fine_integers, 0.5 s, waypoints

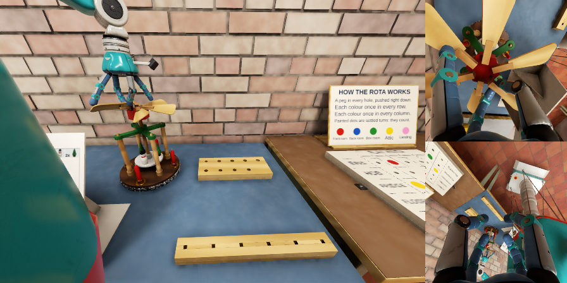R 299 -299 1256, 11 40 -91, -87 48 11, 40, tips 0 -26 123, 27 0 123, 0 27 123, -27 0 123. L 257 562 1067, -10 -4 -99, 28 -96 1, 8, tips 0 10 124, 85 0 117, 0 -12 123, -86 0 117. Base. Head 46 28. Camera 139 66 1162, 61 64 -47, 72 -70 0
29934,-29854,125608,-13985,24351,4355,3967,0,-2640,12336,2665,0,12297,0,2667,12298,-2683,0,12289,25677,56159,106734,30766,4463,-1564,829,0,1000,12392,8548,0,11689,0,-1169,12285,-8568,0,11657,0,0,0,8018,4871

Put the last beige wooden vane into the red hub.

29908,-29854,125613,-13986,24350,4354,3983,0,-2648,12335,2718,0,12293,0,2675,12293,-2692,0,12284,25526,56154,105453,30805,4456,-1080,0,0,586,12205,8539,0,11696,0,-591,12002,-8546,0,11604,1,7,1,8015,4871
